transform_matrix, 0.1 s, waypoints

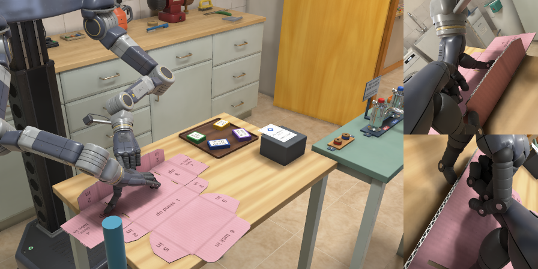R 564 -137 0, -2 2 -100, 4 100 2, 96, tips 15 -36 106, 21 130 107, 4 128 110, -13 131 105, -30 124 84. L 510 -111 43, 21 -21 -96, -78 55 -29, 22, tips 15 -21 106, 17 -73 108, 6 -44 75, -10 -40 66, -21 -39 59. Base. Camera 1304 -756 741, -53 70 -48, 79 61 1
right matrix: -0.999 0.036 -0.022 0.564 0.035 0.999 0.020 -0.137 0.022 0.019 -1.000 0.000; gripper: 0.096; thumb: 0.015 -0.036 0.106; index: 0.021 0.130 0.107; middle: 0.004 0.128 0.110; ring: -0.013 0.131 0.105; little: -0.030 0.124 0.084
left matrix: -0.591 -0.780 0.206 0.510 -0.805 0.555 -0.209 -0.111 0.049 -0.289 -0.956 0.043; gripper: 0.022; thumb: 0.015 -0.021 0.106; index: 0.017 -0.073 0.108; middle: 0.006 -0.044 0.075; ring: -0.010 -0.040 0.066; little: -0.021 -0.039 0.059
base: 0.000 0.000 0.000

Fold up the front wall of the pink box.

right matrix: -0.999 0.031 -0.013 0.567 0.031 0.999 0.015 -0.139 0.013 0.014 -1.000 0.006; thumb: 0.016 -0.036 0.106; middle: 0.004 0.126 0.111; little: -0.031 0.125 0.084
left matrix: -0.580 -0.792 0.192 0.504 -0.812 0.545 -0.208 -0.110 0.060 -0.276 -0.959 0.041; gripper: 0.021; thumb: 0.014 -0.023 0.106; index: 0.016 -0.073 0.108; ring: -0.009 -0.040 0.066
